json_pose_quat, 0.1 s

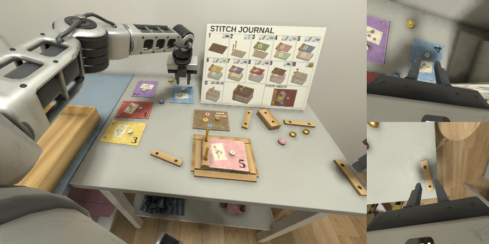R 497 -306 64, 0 0 -100, 43 -90 0, 32. L 660 292 66, 32 13 -94, 36 -93 0, 34. Base. Head 25 46. Camera 113 34 437, 63 30 -72, 43 -90 0
{"right": {"position": [0.497, -0.306, 0.064], "rotation": [0.001, 0.975, 0.222, 0.000], "gripper": 0.032}, "left": {"position": [0.660, 0.292, 0.066], "rotation": [0.034, -0.968, -0.182, -0.172], "gripper": 0.034}, "base": [0.000, 0.000, 0.000], "head": [0.440, 0.801]}

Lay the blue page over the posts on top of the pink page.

{"left": {"position": [0.663, 0.295, 0.061]}, "base": [0.000, 0.000, 0.001]}
